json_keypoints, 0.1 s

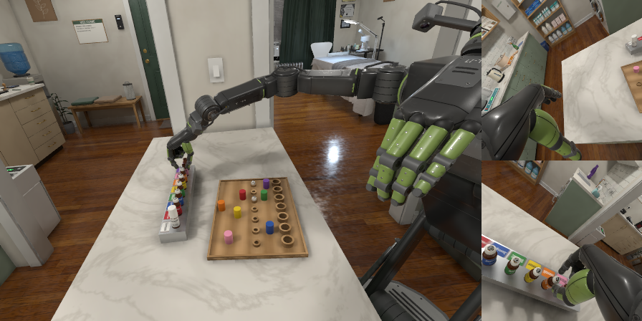R 648 -488 99, 4 -2 -100, 90 -44 4, 11, tips 15 28 124, 15 66 125, 7 43 69, -10 40 63, -22 40 56. L 448 128 335, 0 0 -100, -100 0 0, 96, tips 15 12 123, 21 -106 124, 4 -106 125, -13 -107 122, -28 -104 102. Base. Camera 746 290 511, -33 -81 -48, -91 41 -6
{"right": {"points": [643.8, -485.8, 219.3, 634.0, -481.0, 98.8, 662.1, -494.6, 100.0], "thumb": [15.0, 28.4, 124.4], "index": [15.0, 65.9, 125.3], "middle": [6.8, 43.3, 68.9], "ring": [-9.8, 39.6, 62.5], "little": [-22.1, 39.8, 55.6]}, "left": {"points": [448.3, 128.0, 455.3, 389.9, 128.1, 335.5, 505.9, 128.1, 335.1], "thumb": [15.0, 12.0, 123.1], "index": [21.1, -105.6, 124.2], "middle": [4.0, -106.2, 125.3], "ring": [-12.5, -106.9, 121.5], "little": [-28.1, -104.4, 102.2]}, "base": [0.0, 0.0, 0.000]}

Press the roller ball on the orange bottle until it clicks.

{"right": {"points": [659.9, -494.1, 229.1, 640.9, -485.0, 109.9, 669.3, -498.7, 108.5], "thumb": [15.1, 28.2, 124.4], "index": [14.9, 65.2, 125.2], "middle": [6.3, 43.2, 70.9], "ring": [-9.4, 39.2, 63.6], "little": [-21.1, 39.9, 57.4]}, "left": {"points": [447.8, 128.1, 455.5, 389.4, 128.1, 335.7, 505.4, 128.2, 335.3]}, "base": [-0.1, -0.1, 0.000]}
